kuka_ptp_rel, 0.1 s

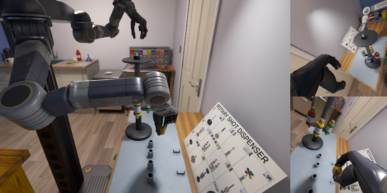R joints 58 63 -75 70 92 -75 -64, 529 -282 222, 0 -1 -100, 38 92 0, 22, tips 16 28 124, 24 64 125, 6 66 125, -10 41 57, -21 41 52. L joints 68 97 -48 108 104 -90 13, 410 214 532, 0 0 -100, -82 57 0, 44, tips 15 -17 124, 23 -76 125, 7 -76 125, -10 -40 66, -22 -39 60. Torso joints 786. Base. Camera 485 -734 565, -3 91 -42, 100 4 0

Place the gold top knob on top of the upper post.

R: PTP_REL {A1 -0.80, A2 2.08, A3 1.24, A4 1.64, A5 1.45, A6 -2.57, A7 0.82}
R: GRIP(7.4)
R: SET_little({little_x -0.4, little_y 0.9, little_z -1.1})
L: GRIP(44.0)
